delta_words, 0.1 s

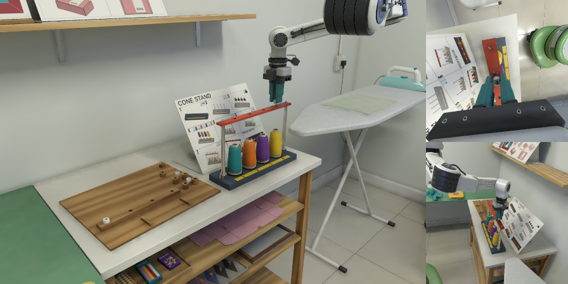R 232 332 1242, 0 100 -1, 67 0 -75, 18. Base. Camera 1396, -1 38 93, 100 2 0

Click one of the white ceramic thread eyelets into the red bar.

R right 3 down 2 away 3 tipaway 0 close 17 B500500500
